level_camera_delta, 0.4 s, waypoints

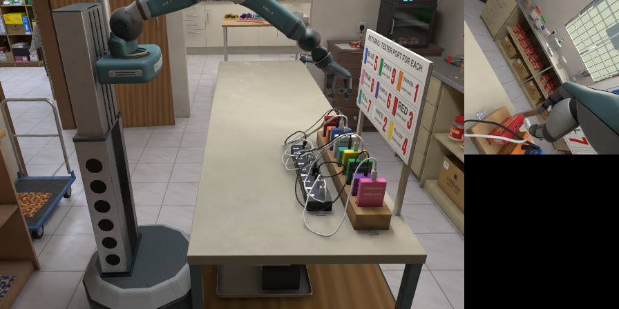R 373 448 1307, 5 97 -23, 98 0 18, 14, tips 14 27 125, 16 67 125, 6 44 74. Base. Camera 639, -1 45 89, 100 1 0

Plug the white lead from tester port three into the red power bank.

R499500488534547502501t501499500i499501501m500500499 B500500500
